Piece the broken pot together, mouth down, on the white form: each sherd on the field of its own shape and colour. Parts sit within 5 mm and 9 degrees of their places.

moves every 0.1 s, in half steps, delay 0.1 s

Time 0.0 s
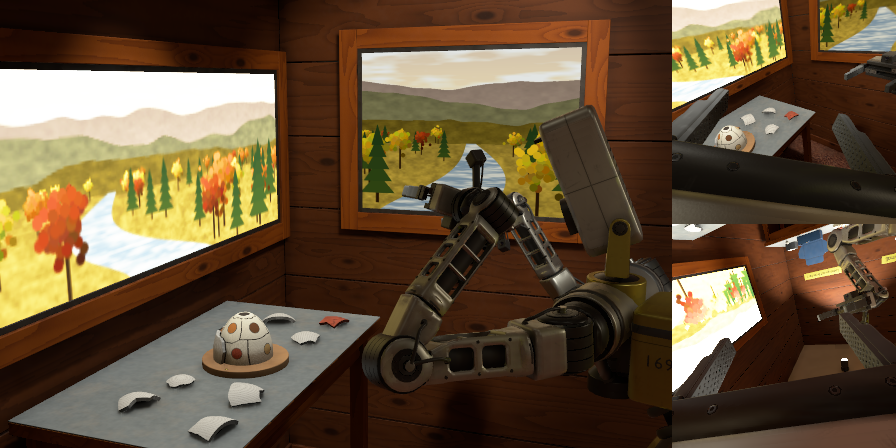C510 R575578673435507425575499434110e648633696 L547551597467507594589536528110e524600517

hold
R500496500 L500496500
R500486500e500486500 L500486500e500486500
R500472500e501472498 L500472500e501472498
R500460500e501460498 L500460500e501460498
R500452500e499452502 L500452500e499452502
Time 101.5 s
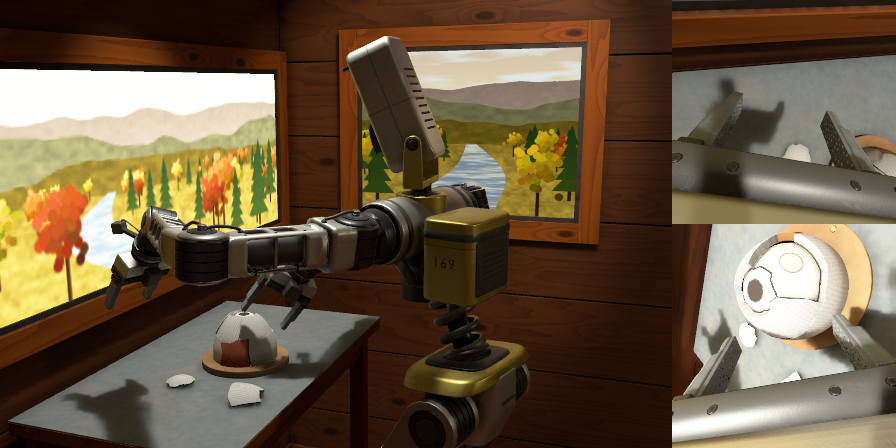C510 R460625652441580513577551538097e516587713 L391608629455582536563500578083e447565545

R500486488516472493500
R496492491518470492500
R493496492518470492500
R493498492517470494500e494484494
R494500490517470494500e494486494
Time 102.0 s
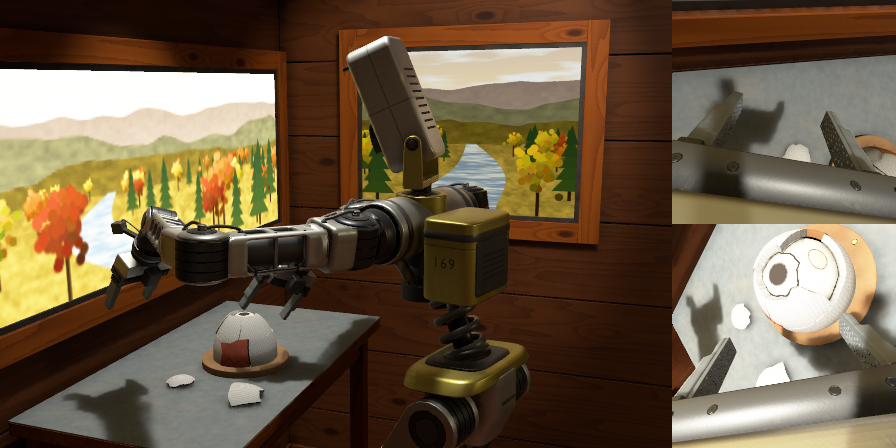C510 R459621649443581511568540561109e513580711 L391608629455582536563500578083e447565545

R496502491515474495500e496490495
R495502493512478495500
R498502496509484496500
R499502497506490497500
R498500499503494499500
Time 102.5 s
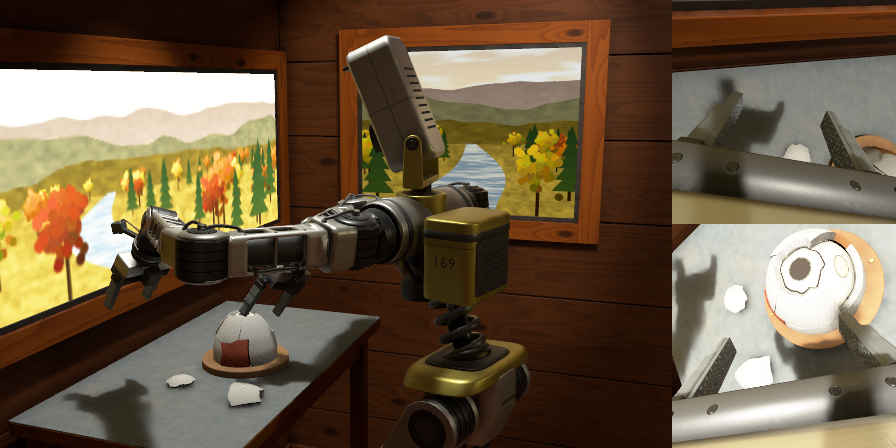C510 R458621647445583509552526581109e512577710 L391608629455582536563500578083e447565545

hold
R500500500
hold
B500500501
B500500510
B500500526
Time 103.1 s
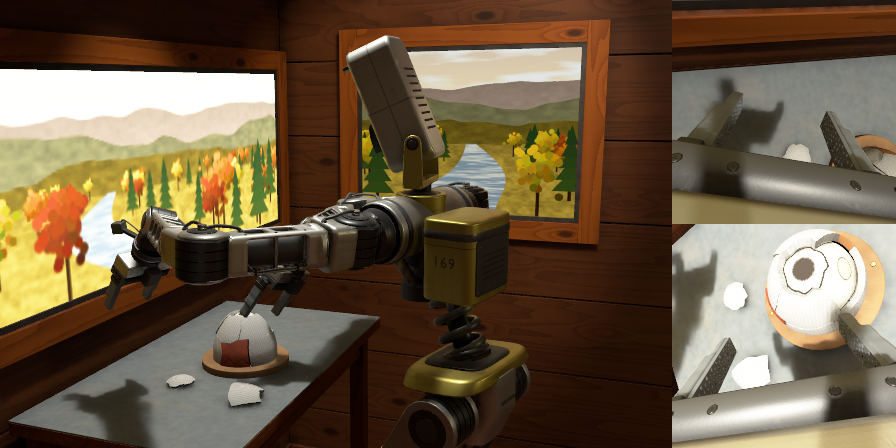C510 R458621646445583508549524584109e512577710 L391608628455582536563500578083e447565545

L499500497 B500500543
R499500497 B500500555
L499500497 B500500562
B500500562
L501500498 B500500555
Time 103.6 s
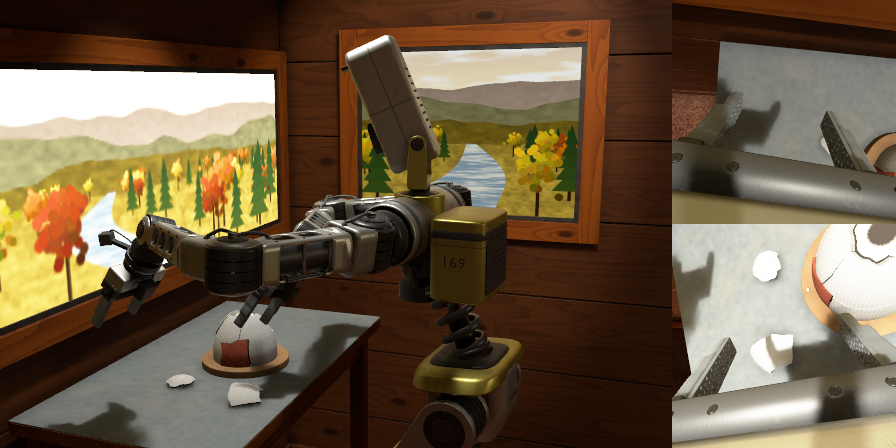C510 R455621628444583498532524592109e498577702 L392608597449582527547500588083e462565528

B500500543
L499500502 B500500526
L498500503
R501500503 L500500504
hold
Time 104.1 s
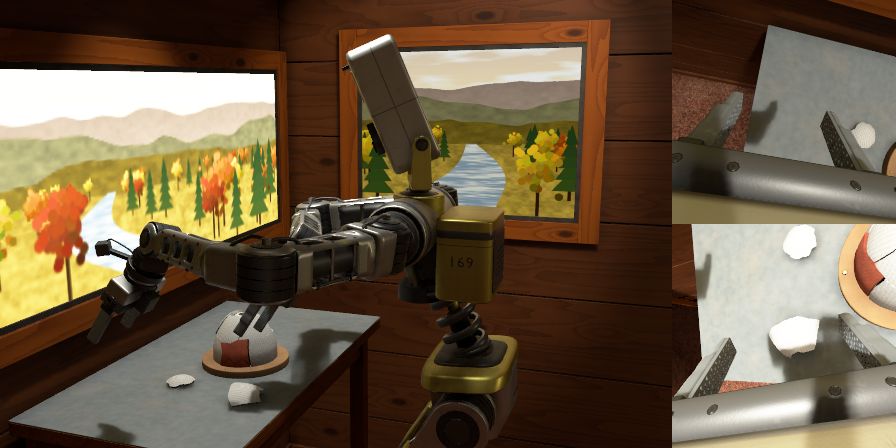C510 R455621617445583491522524595109e488577694 L396608579447582521537500593083e476565516

hold
hold
R500502500503496499500
R499506497504492500500
R499512495507486500500
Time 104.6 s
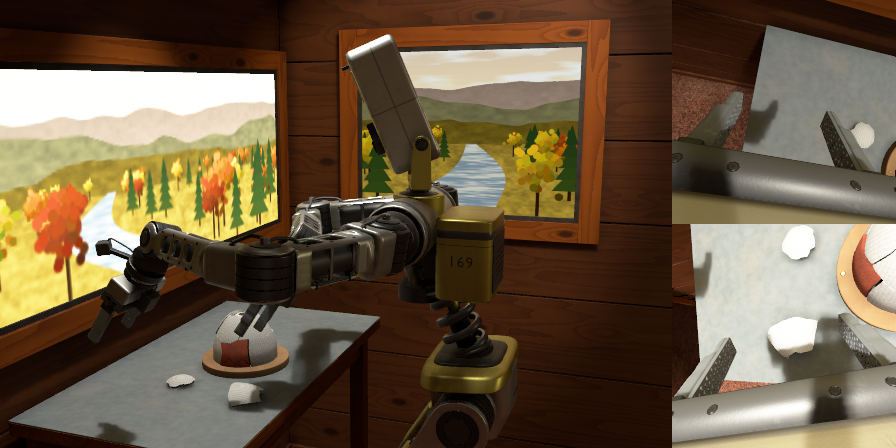C510 R455622617445583491520523595109e488576694 L396608580447582521537500593083e475565517

R498516492512480500500
R498518492514476499500
R499520490516472500500
R499522490516470500500
R499522490516470500500
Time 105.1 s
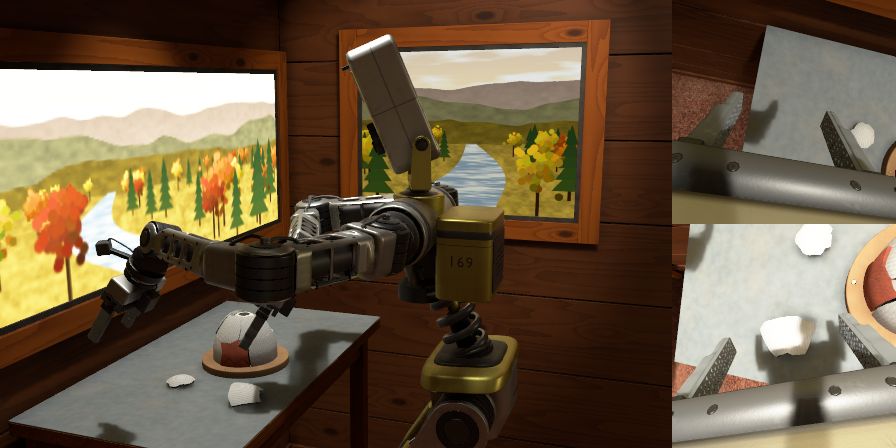C510 R455626615447584490502512599109e487575692 L396608580447582521537500593083e475565517

R497522489516470500500
R497522489516470500500
R499522490516470500500
R498522492513470501500
R497522489513470501500
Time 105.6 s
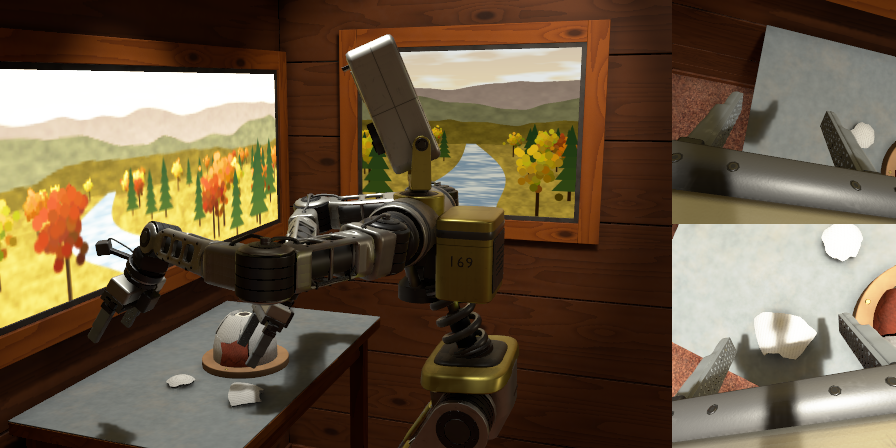C510 R454633612450586488470495595109e487574689 L396608580447582521537500593083e475565517

R497522489516470500500
R499520490513474501500
R499516495511478502500
R500510496507484500500
R500506496504490500500
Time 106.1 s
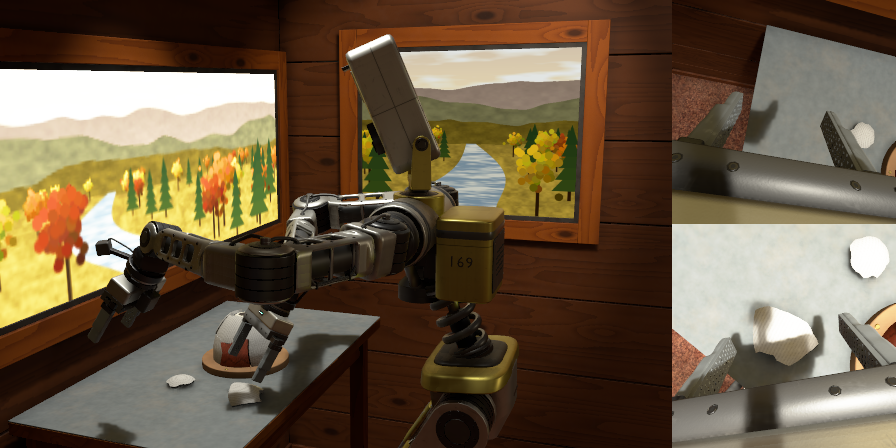C510 R453638610453587487447484584109e486573687 L396608580447582521537500593083e475565517

R499504497
R500502500500498500500
hold
hold
R500510500501500498500
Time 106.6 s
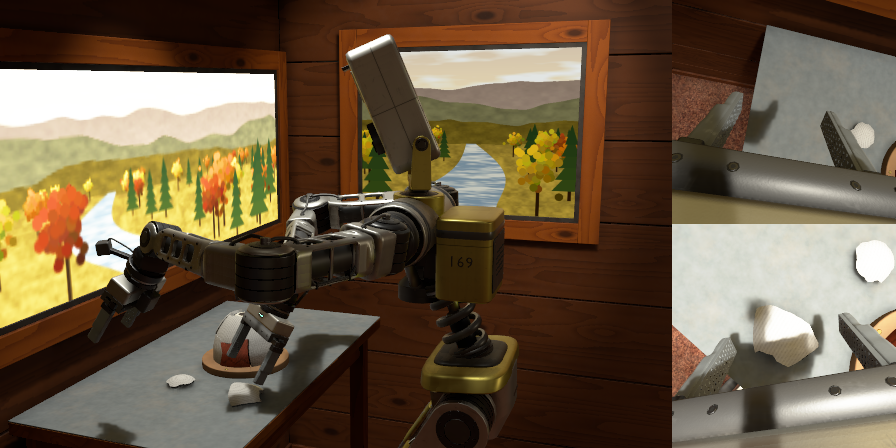C510 R453639609453587486444483581109e486573686 L396608580447582521537500593083e475565517

R500522500502502497500
R500536500503502495500
R500546500504502493500
R500542500e503530490
R500532500501500498500
